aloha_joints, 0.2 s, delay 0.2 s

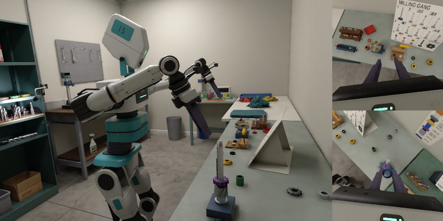R joints 99 75 -76 92 -83 87 -8, 517 -423 1104, 39 19 -90, 44 -90 0, 33. L joints 91 60 -64 95 -106 95 38, 570 381 1120, 47 7 -88, 14 -99 0, 48. Torso joints 376. Base. Camera 570 -1163 1325, -24 95 -19, 97 23 -7
[1.591, 1.052, -1.120, 1.654, -1.854, 1.659, 0.665, 0.37, 1.728, 1.317, -1.329, 1.602, -1.446, 1.514, -0.139, 0.26, 0.376, 0.000, 0.000, 0.000]

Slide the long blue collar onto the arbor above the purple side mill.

[1.590, 1.052, -1.120, 1.653, -1.853, 1.658, 0.663, 0.37, 1.717, 1.241, -1.332, 1.540, -1.464, 1.500, -0.138, 0.00, 0.376, 0.000, 0.000, 0.000]
